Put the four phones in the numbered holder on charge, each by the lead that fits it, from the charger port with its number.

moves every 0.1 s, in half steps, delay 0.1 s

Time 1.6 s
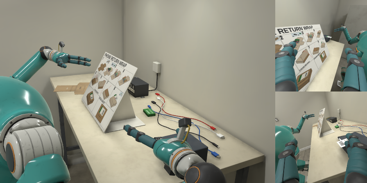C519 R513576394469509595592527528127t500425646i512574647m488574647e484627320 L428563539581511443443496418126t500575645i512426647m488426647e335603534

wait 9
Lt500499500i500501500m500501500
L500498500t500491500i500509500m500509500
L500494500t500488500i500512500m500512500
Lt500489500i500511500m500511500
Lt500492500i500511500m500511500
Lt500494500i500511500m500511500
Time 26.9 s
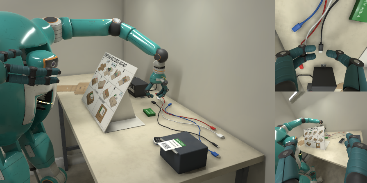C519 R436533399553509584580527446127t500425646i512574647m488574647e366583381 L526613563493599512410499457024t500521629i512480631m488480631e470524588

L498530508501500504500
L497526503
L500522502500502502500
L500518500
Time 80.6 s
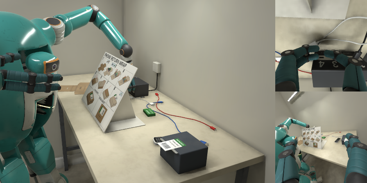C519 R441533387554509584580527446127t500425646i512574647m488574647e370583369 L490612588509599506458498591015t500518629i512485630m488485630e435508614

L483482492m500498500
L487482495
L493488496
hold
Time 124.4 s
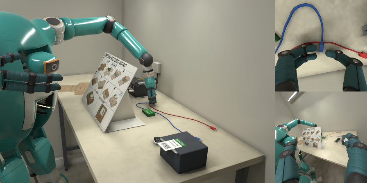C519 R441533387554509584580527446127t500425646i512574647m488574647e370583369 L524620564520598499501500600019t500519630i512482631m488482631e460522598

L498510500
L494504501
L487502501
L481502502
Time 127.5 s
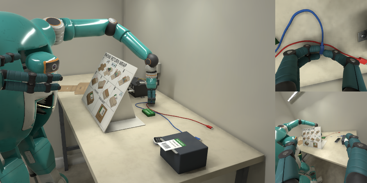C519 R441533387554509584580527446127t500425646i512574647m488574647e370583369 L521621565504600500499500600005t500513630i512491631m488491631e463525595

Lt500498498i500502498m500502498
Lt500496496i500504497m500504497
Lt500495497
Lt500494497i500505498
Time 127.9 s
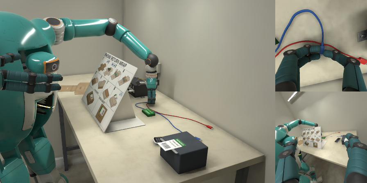C519 R441533387554509584580527446127t500425646i512574647m488574647e370583369 L521621565504600500499500600005t500513629i512491631m488491631e463525595

hold
Lm500505498
hold
L500498500
L497488505500494500500e497486503
L491476512500484500500
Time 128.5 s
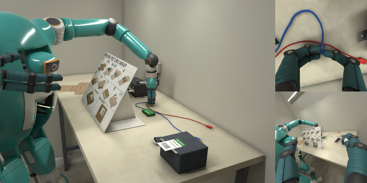C519 R441533387554509584580527446127t500425646i512574647m488574647e370583369 L521621566503600500498500600005t500513630i512491631m488491631e463525595

L480478516500470500500
L467488520502458500500
L457496519502450500500
L455498519500444500500
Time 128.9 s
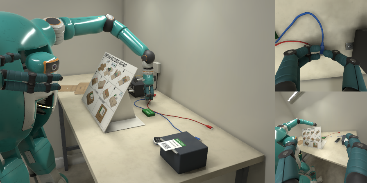C519 R441533387554509584580527446127t500425646i512574647m488574647e370583369 L516617569504600501472500596005t500513630i512491631m488491631e459520599

L456500515500442500500
L459502510502442502500
L462504504502442502500
L465504501502444500500e488488508
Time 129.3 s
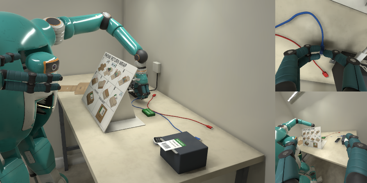C519 R441533387554509584580527446127t500425646i512574647m488574647e370583369 L506617572503600502434500575005t500513630i512491631m488491631e454517604

L470506498500454500500
L476508497500464500500
L482516498500480500500
L490518498500492500500
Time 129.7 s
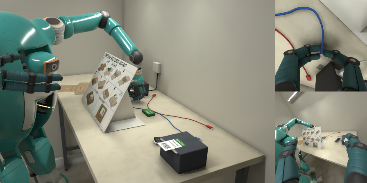C519 R441533387554509584580527446127t500425646i512574647m488574647e370583369 L500619572502600503414500550005t500513630i512491631m488491631e451516605

L495512497
hold
L500500500
hold
Lt500496498i500503498m500504498
Lt500499499i500501499m500501499
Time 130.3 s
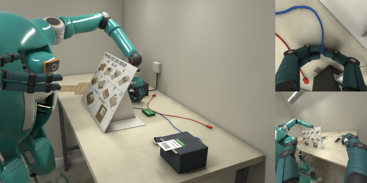C519 R441533387554509584580527446127t500425646i512574647m488574647e370583369 L499621571502600503413500549005t500513630i512491631m488491631e452517605

L502498500t500501500i500499500m500499500
L502486500t500502500i500498500m500497500
L503474497500498500500t500504500i500496500m500496500
L508468481500490500500t500505500i500492500m500493500
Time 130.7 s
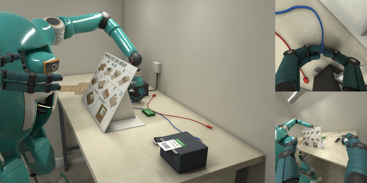C519 R441533387554509584580527446127t500425646i512574647m488574647e370583369 L499620571502600503413500549006t500514630i512491631m488490631e451516605

L517468467500478500500t500503500i500494500
L535478452500462502500
L549490443498450502500
L553498442498446502500
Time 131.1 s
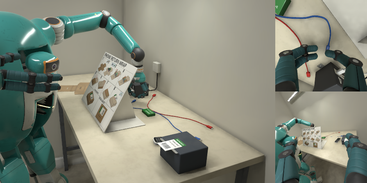C519 R441533387554509584580527446127t500425646i512574647m488574647e370583369 L503613565501600503406500533017t500518630i512484631m488484631e454516603

L550500449498450500500e544512456
L539502461498460500500
L526502473500472500500
L514500485500486500500
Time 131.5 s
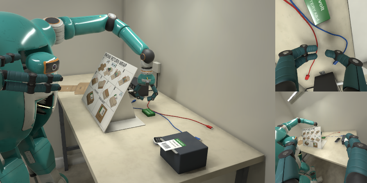C519 R441533387554509584580527446127t500425646i512574647m488574647e370583369 L514613554500600500400500497018t500518630i512484631m488483631e464519594

L505500495
hold
hold
L500510508500504500500
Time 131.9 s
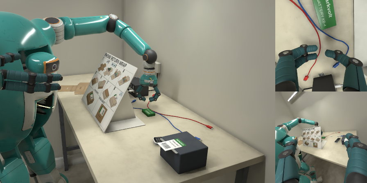C519 R441533387554509584580527446127t500425646i512574647m488574647e370583368 L516613552500600500400500491018t500518630i512484631m488483631e465520592

L503522515498508500500
L503526515498510500500
L502526511500510498500
L501524506
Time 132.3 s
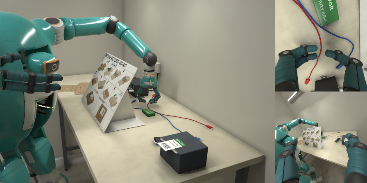C519 R441533387554509584580527446127t500425646i512574647m488574647e370583369 L517618554500600500400500496018t500518630i512484631m488483631e465522592

L499522504500502500500
L500518500
L500514500
L500508500
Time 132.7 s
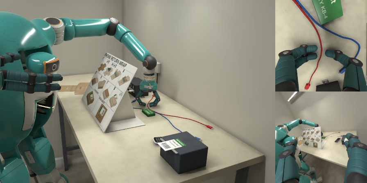C519 R441533387554509584580527446127t500425646i512574647m488574647e370583369 L517622555500600500400500498017t500518630i512484631m488484631e465524592

hold
Li500499500
Lt500499500
Lt500494500i500504500m500504500
L500502502t500495500
L498500502t500496500i500504500m500504500
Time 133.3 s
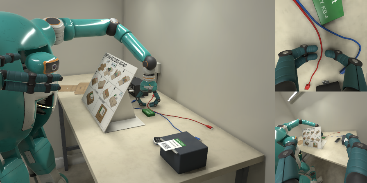C519 R441533387554509584580527446127t500425646i512574647m488574647e370583369 L517622555501600500400501498015t500516629i512484630m488484630e466524592

Lt500497500i500504500m500504500
Lt500497500i500504500m500504500
Lt500497500i500504500m500504500
Lt500496500i500504500m500504500
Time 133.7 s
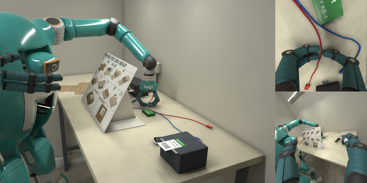C519 R441533387554509584580527446127t500425646i512574647m488574647e370583369 L517622555500600500400500498005t500511629i512490630m488490630e465524592

L502498500t500496500i500504500m500504500
L502488500500498500500t500496500i500504500m500504500
L506476499500494500500t500496500i500505500m500505500
L519470498500480500500t500495500i500505500m500505500
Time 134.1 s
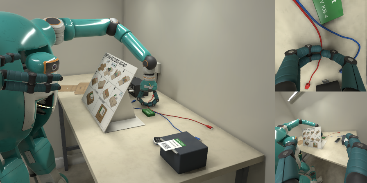C519 R441533387554509584580527446127t500425646i512574647m488574647e370583368 L517621555500600500400500498000t500508630i512494631m488493631e465524592

L536470495500466500500t500500499i500506499m500506499
L547476481502456500500t500497497i500503498m500503498e524498466
L553486471502448500500t500494496i500505497m500504497e531504453
L558494457500446500500t500491494i500506496m500506496e535514444
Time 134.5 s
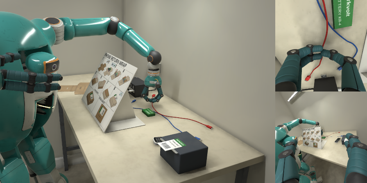C519 R441533387554509584580527446127t500425646i512574647m488574647e370583369 L523615554500600500403500475000t500508631i512496632m488496632e468523589

L555504453502448500500e536522438
L545512454502460500500t500492495e531524441
L533518460500476498500e521524449
L524520466500486498500e515522458
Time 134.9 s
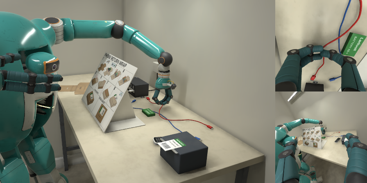C519 R441533387554509584580527446127t500425646i512574647m488574647e370583368 L535615544499600500419500441000t500506630i512497631m488497631e475527576

L516520473500490500500
L507516485
hold
L500498500500500498500
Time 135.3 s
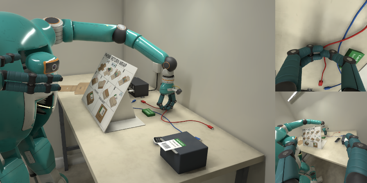C519 R441533387554509584580527446127t500425646i512574647m488574647e370583369 L539619538499600500424500435000t500506630i512497631m488497631e478531568

hold
hold
L502498500i500505497m500505497
L502496500t500501499i500497500m500496500
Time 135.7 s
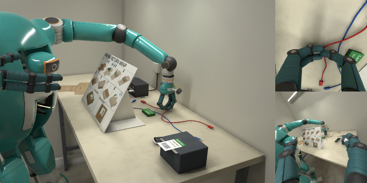C519 R441533387554509584580527446127t500425646i512574647m488574647e370583369 L539619538500600500424500434000t500506630i512497631m488497631e478531568

L500494500t500517503i500481504m500481504
L500494500t500528504i500471504m500471504
Lt500525503i500476503m500476503
L500498500t500516501i500483501m500483501
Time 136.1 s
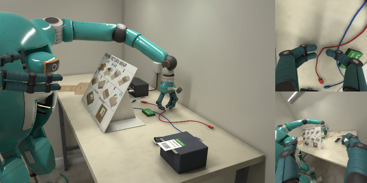C519 R441533387554509584580527446127t500425646i512574647m488574647e370583369 L539617538500600500424500435032t500526634i512476635m488477635e478530569

L500486500
L500470502t500501498i500500496m500500496
L497456503t500489495i500510495m500510495
L490452510t500487496i500511496m500511496
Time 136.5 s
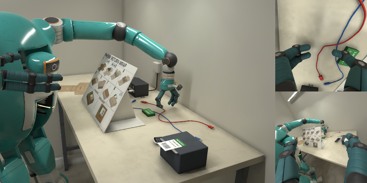C519 R441533387554509584580527446127t500425646i512574647m488574647e370583369 L539613538500600500424500434050t500535633i512468633m488468633e478528570

L473470529503502503500i500509499m500509499
L452494551507504506500t500494500i500505500m500505500
L437508566507504508500t500496500i500500499m500500499e471476557
L431512575507504508500t500495499i500500499m500500499
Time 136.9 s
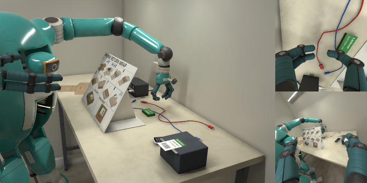C519 R441533387554509584580527446127t500425646i512574647m488574647e370583369 L531608546498600504423501436027t500522630i512478631m488478631e474523578

L433514572507504508500t500503500i500501500m500501500
L441514563507504506500t500501499i500504500m500503500
L455510548507502506500t500501500i500502500
L468506534505502505500t500498500m500501500
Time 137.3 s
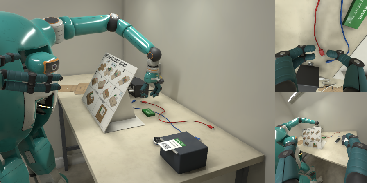C519 R441533387554509584580527446127t500425646i512574647m488574647e370583369 L517611561494599509421501438025t500522629i512480630m488479630e466519590

L482504519t500501500
Lt500500501
L500500500
hold
L500500500500498500500
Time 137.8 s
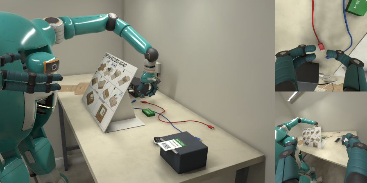C519 R441533387554509584580527446127t500425646i512574647m488574647e370583369 L514612565492599510421500439024t500521630i512480630m488480630e464518593

L500506500500488502500t500500499
L500512502499474504500
L502516502499464504500
L502518502499460504500
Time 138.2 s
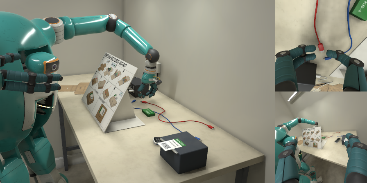C519 R441533387554509584580527446127t500425646i512574647m488574647e370583369 L514614565489599508430498428024t500521629i512480630m488480630e464519593

L501518504501464504500e506508491
L499518504501470504500e506506491
L500518500500480502500
L498522502500490500500
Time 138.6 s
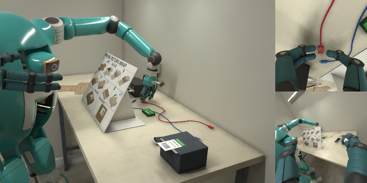C519 R441533387554509584580527446127t500425646i512574647m488574647e370583369 L514618566484599505450496413024t500521629i512480630m488480630e466521591

L500518502
L500516500
hold
L500504500
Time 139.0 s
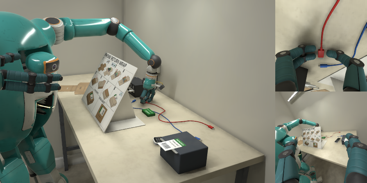C519 R441533387554509584580527446127t500425646i512574647m488574647e370583369 L514621566485599505453497412024t500521629i512480630m488480630e466524590

L500502500i500500501
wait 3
L500500502t500496500i500503501m500504500
Lt500495500i500504501
Li500504501m500504501
Lt500497500i500505500m500505500
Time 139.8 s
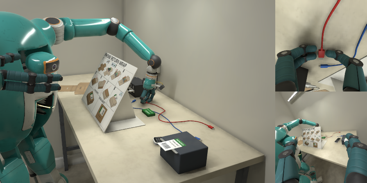C519 R441533387554509584580527446127t500425646i512574647m488574647e370583369 L514621566485599505453497412019t500518629i512483630m488482630e466524591

Lt500497500i500505500m500505500
Li500505500m500505500
Lt500497500i500504500m500505500
Lt500502500i500505500m500500499
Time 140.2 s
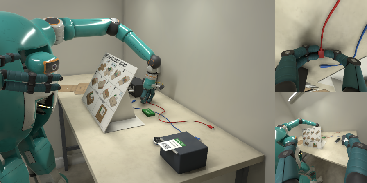C519 R441533387554509584580527446127t500425646i512574647m488574647e370583369 L514621566485599504453497412010t500515629i512488630m488487631e466524591

Li500505500m500500499
Li500505500
Lt500498500i500499500m500501500
Lt500495498i500501499m500503499
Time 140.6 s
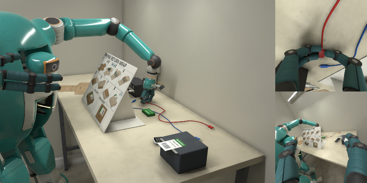C519 R441533387554509584580527446127t500425646i512574647m488574647e370583369 L514621566485599504453497412009t500517629i512494630m488488630e466524590

hold
Lt500496498m500504499
Li500502499
Lt500495498m500505498
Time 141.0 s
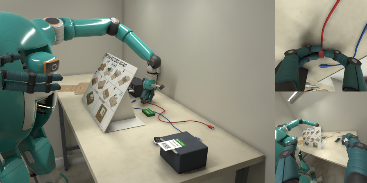C519 R441533387554509584580527446127t500425646i512574647m488574647e370583369 L514621566485599504453497412007t500515629i512493630m488488631e466524590

Lt500494498i500503499
L500500500t500494497i500503498m500506497
L500488500
L500474502t500493496i500504497m500507497
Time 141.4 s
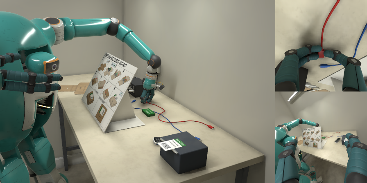C519 R441533387554509584580527446127t500425646i512574647m488574647e370583369 L514621566485599505453497412007t500514629i512493630m488488631e466524590

L500458502
L496446507502502502500
L483442521503510503500
L467444540505516503500
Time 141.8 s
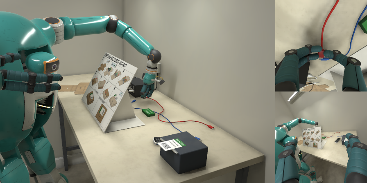C519 R441533387554509584580527446127t500425646i512574647m488574647e370583369 L513613567484599505452497412006t500514629i512494630m488487631e464519593

L450442561507524506500
L436440576509528508500
L426450586509528508500
L419464589510524508500
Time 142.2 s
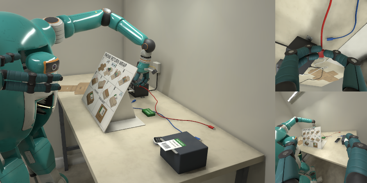C519 R441533387554509584580527446127t500425646i512574647m488574647e370583369 L502600579482598513438499422006t500514629i512494630m488487631e453511603

L411478591510520510500
L407488590508516510500
L405494588508516510500
L404498586510516508500
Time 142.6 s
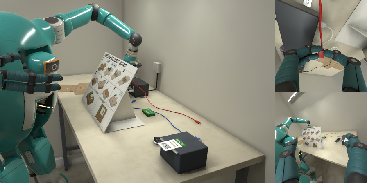C519 R441533387554509584580527446127t500425646i512574647m488574647e370583369 L483594600479595523426500432006t500514629i512494630m488487631e435505613

L401502581510516508500e411484522
L397506578510516508500
L396508576510518508500
L398508574510522508500
